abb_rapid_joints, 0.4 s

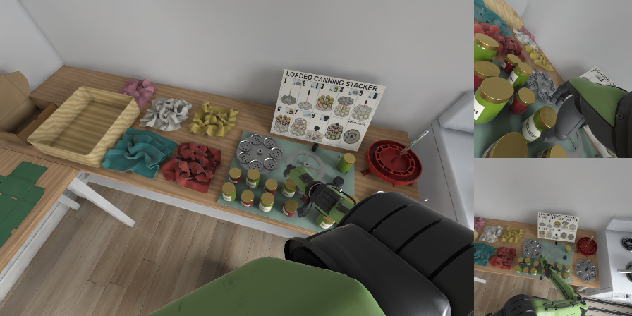R joints -30 37 98 -20 33, 359 -378 104, 23 -13 -96, 97 -3 24, 62, tips 15 8 124, 24 85 126, 6 85 125, -10 40 66. Torso joints 911. Base. Head -25 57. Camera 113 -30 853, 49 -23 -84, -42 -91 0
MoveAbsJ [-29.8,36.5,98.2,-19.9,32.8], vmax, fine, tool0;
g_MoveTo 61.6;
Set_thumb [14.8,8.5,124.4];
Set_index [23.5,84.9,125.7];
Set_middle [6.5,85.2,125.1];
Set_ring [-10.2,40.4,66.0];
Set_torso [911.3];
Set_base [0.0,0.0,0.0];
Set_head [-25.0,57.1];

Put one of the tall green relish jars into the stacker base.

MoveAbsJ [-28.0,33.7,94.2,-17.8,30.1], vmax, fine, tool0;
g_MoveTo 62.1;
Set_thumb [14.9,7.8,124.3];
Set_index [23.5,85.1,125.7];
Set_middle [6.4,85.8,125.0];
Set_ring [-10.2,40.4,65.5];
Set_base [-0.1,0.0,0.0];
